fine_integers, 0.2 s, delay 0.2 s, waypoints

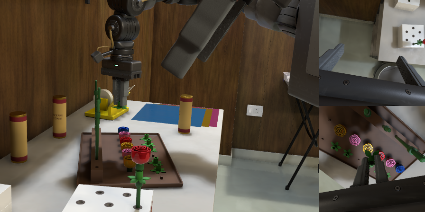R 490 -465 176, 0 0 -100, 71 -70 -1, 13. L 509 311 409, 45 -22 -87, -45 -89 0, 110. Base. Camera 617 683 451, -20 -95 -24, -98 19 6
48995,-46453,17594,-28943,-12061,43,1302,50910,31131,40914,28487,-6722,7602,11000,0,0,0

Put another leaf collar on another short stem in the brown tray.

54993,-46571,21948,-29158,-11744,77,1043,50912,31191,40855,28537,-6704,7484,11000,-3,0,-5
